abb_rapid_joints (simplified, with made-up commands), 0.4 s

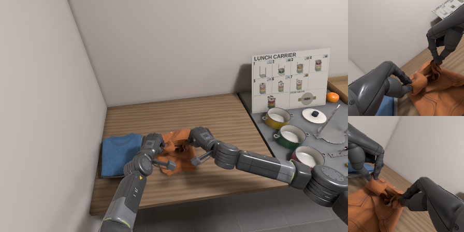R joints 85 5 -72 66 16 -56 69, 741 65 85, 47 17 -87, 87 5 48, 0, tips 15 43 124, 24 46 124, 4 51 126, -10 43 56, -22 42 51. L joints 111 36 -120 65 -34 9 146, 763 191 86, 39 -29 -87, -80 37 -48, 0, tips 16 -36 125, 24 -50 126, 8 -51 126, -10 -43 56, -22 -41 51. Torso joints 175. Base. Camera 242 279 764, 69 -20 -69, -32 -95 -4
T_ROB_R: MoveAbsJ [85.2,4.6,-72.5,65.6,15.6,-55.8,68.8], v10, fine, tool0;
T_ROB_R: g_MoveTo 0.0;
T_ROB_R: Set_thumb [14.7,43.3,124.5];
T_ROB_R: Set_index [24.4,45.6,124.1];
T_ROB_R: Set_middle [4.3,50.6,125.9];
T_ROB_R: Set_ring [-10.3,43.2,56.0];
T_ROB_R: Set_little [-22.2,42.0,51.0];
T_ROB_L: MoveAbsJ [111.2,35.5,-120.3,64.7,-33.7,9.0,146.1], v10, fine, tool0;
T_ROB_L: g_MoveTo 0.0;
T_ROB_L: Set_thumb [15.6,-36.0,125.3];
T_ROB_L: Set_index [24.1,-50.1,125.6];
T_ROB_L: Set_middle [7.8,-50.6,125.6];
T_ROB_L: Set_ring [-9.9,-42.8,55.9];
T_ROB_L: Set_little [-21.6,-41.5,50.8];
Set_torso [175.4];
Set_base [0.0,0.0,0.0];

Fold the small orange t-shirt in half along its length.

T_ROB_R: MoveAbsJ [81.0,6.3,-73.8,70.7,6.0,-55.8,74.7], v60, fine, tool0;
T_ROB_R: Set_thumb [17.0,64.0,115.7];
T_ROB_R: Set_index [20.9,38.5,121.1];
T_ROB_R: Set_middle [4.6,38.9,120.3];
T_ROB_R: Set_ring [-10.4,43.3,55.9];
T_ROB_R: Set_little [-21.8,42.1,51.0];
T_ROB_L: MoveAbsJ [103.7,40.2,-111.5,69.4,-35.5,4.0,139.5], v100, fine, tool0;
T_ROB_L: Set_thumb [17.6,-60.5,116.0];
T_ROB_L: Set_index [20.8,-39.8,121.6];
T_ROB_L: Set_middle [5.5,-40.6,119.9];
T_ROB_L: Set_ring [-10.3,-42.4,55.9];
T_ROB_L: Set_little [-21.2,-41.5,50.7];
